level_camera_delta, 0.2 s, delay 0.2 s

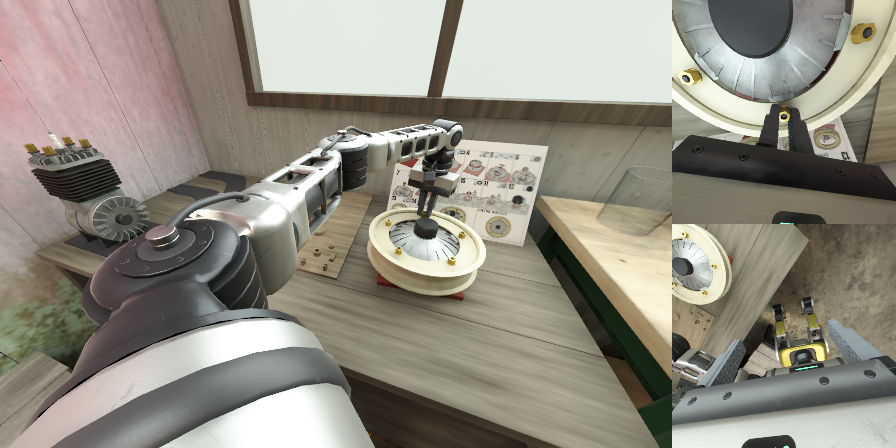R 246 -38 85, 0 100 0, 51 0 -86, 110. L 251 334 546, 0 100 0, -73 0 68, 13. Base. Head 60 35. Camera 450, 0 57 82, 100 0 0

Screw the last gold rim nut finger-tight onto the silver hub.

R500500500 L500501500500500500515 E499500
